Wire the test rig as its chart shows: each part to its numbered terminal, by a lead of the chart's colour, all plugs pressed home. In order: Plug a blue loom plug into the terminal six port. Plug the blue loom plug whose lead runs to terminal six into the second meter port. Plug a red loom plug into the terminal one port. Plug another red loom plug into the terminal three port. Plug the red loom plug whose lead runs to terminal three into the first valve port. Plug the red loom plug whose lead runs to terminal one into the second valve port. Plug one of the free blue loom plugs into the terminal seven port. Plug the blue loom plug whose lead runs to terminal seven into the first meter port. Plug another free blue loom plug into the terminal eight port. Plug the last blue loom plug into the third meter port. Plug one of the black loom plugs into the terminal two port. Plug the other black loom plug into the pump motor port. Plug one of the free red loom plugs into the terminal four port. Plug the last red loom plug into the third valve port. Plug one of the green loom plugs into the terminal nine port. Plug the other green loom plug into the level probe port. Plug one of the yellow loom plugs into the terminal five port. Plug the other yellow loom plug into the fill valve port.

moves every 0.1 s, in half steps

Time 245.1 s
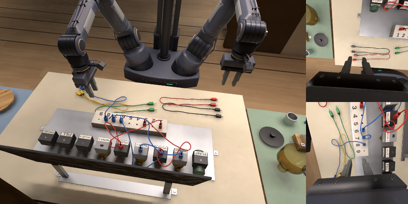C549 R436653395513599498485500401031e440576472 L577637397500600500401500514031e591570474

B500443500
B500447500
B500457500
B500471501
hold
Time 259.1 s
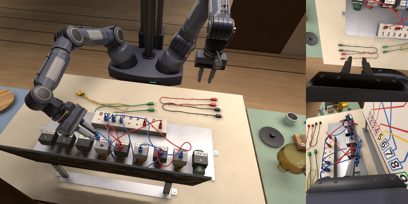C549 R450663347569570484477500403013e414613435 L555637400500600500401500514031e567570478

R505560511499478501500
R503532509500490500500
R500514506500496500500
R500506503
R501504501
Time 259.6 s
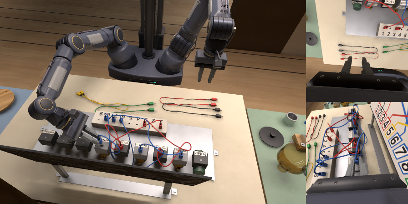C549 R450670348570570489485500401013e414620432 L555637401500600500401500514031e567570478

R501502501500498500500
hold
hold
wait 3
R500496503
hold
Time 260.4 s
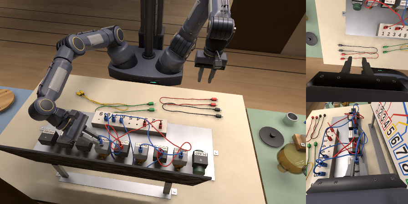C549 R450670348570570490486500401013e414621431 L555637400500600500401500514031e567570478

hold
hold
hold
R501504501
R503508503
R503510503
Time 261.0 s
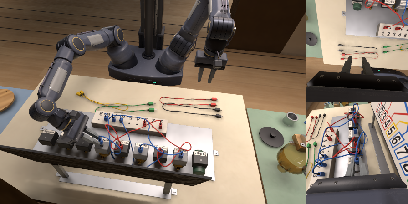C549 R451672348570570490486500401013e414621431 L555637400500600500401500514031e567570478

R500510503
R500510503
R500512503
R500510503
R500512503
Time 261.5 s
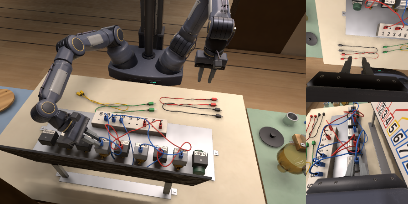C549 R451674347571570490486500401013e414622431 L555637401500600500401500514031e567570478

R500516503
R500518503
R500518503
R500522503
R500526503
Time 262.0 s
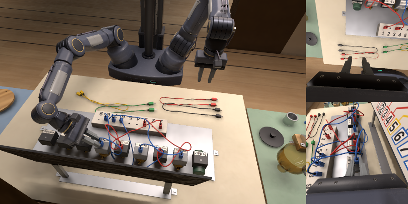C549 R451676347571569489486500401013e413623431 L555637401500600500401500514031e567570478

R500530503
R500526503501500504500
R500532503
R500534503
R500500500500500500500
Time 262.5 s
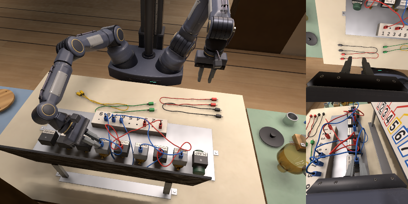C549 R451676347572569489486499401013e413624431 L555637401500600500401500514031e567570478

R500500503501500504500
hold
hold
hold
hold
R500500503501500501518
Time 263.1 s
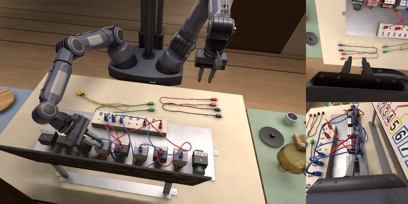C549 R451676347571570489486499401013e413622431 L555637400500600500401500514031e567570478

hold
hold
hold
R500500503
hold
R500498503
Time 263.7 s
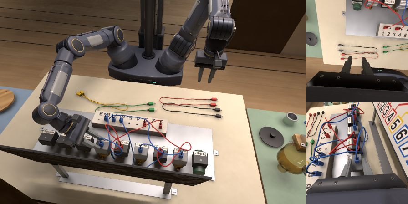C549 R451676348570570490486500401031e414623431 L555637400500600500401500514031e567570478

R494488503501502504500 L503504503503504500500
R487476507501502507500 L507510502504512499500
R477456516501506510500 L513520502510522496500
R468440530502510514500 L518530502516532496500
R460426545505518520500 L524540502519542494500
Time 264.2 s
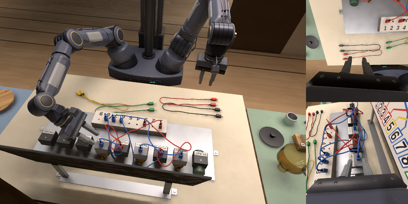C549 R446669350565575488481500402031e412614435 L558641400502600507404500528031e565571474

R454420562506528524500 L531548501522550491500
R454424576506536524500 L532550502523554487500
R452434586508544523500 L534552501523556484500
R453450590511550523500 L533552500522556482500
R453460590515554522500 L531552498519558479500
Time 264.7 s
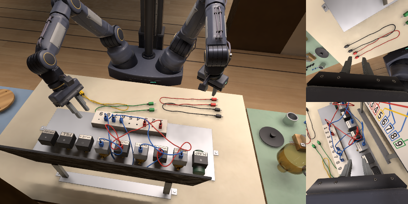C549 R434651369541588475449499414031e412585461 L566654400521595522428500569031e561573462

R455468589516554520500 L531552498516558476500
R455474589518554519500 L530550500513556476500
R455474592519558518500 L530552500512556475500
R455474592521558516500 L530552500509556475500
R456474588522556512500 L534554498505556473500
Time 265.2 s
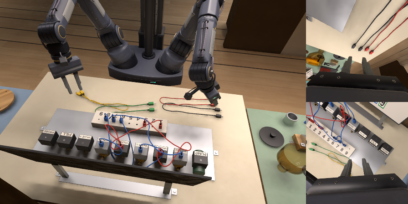C549 R422644392514596475414499449031e417573484 L574668400550585515471500596031e557575455

R456474591524558511500 L540556498504556472500
R458474589524558508500 L544552500501550475500
R458474586525558506500 L544546500499542479500
R462478577524550502500 L534532501498530486500
R467480567523544501500 L524522502499520490500
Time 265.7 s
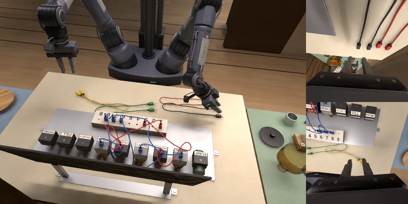C549 R412639412499600490400499493031e417571496 L584680399568573494509500600031e555577451

R477484549516532499500 L514512503499510496500
R486488532511522500500 L508506503499504499500
R492494518506512500500 L504502502
hold
R500498503 L501500501500500500500
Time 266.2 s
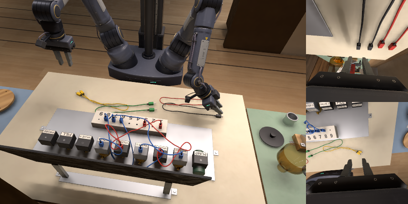C549 R407636421499600501401499515031e416571499 L586683399569571488516500599031e555577451

hold
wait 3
L500510503
L501526504
L503542506501500499500
L503548506
